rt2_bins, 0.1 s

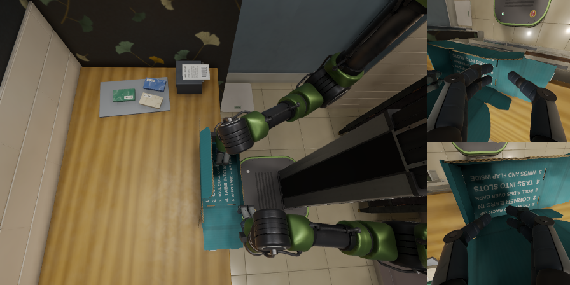R 427 -56 963, 8 24 -97, -2 97 24, 25, tips 0 -22 145, 12 21 147, -12 21 146. L 358 154 960, 4 -40 -92, 1 92 -40, 25, tips 0 24 145, 12 -18 146, -12 -18 146. Base. Camera 505 143 1675, -8 -33 -94, -100 6 7

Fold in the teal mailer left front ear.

0 130 131 112 128 130 129 204 128 128 128 128 128 128 128 128 128 118 133 125 142 122 128 226 128 123 127 128 131 128 128 131 128 128 128 128
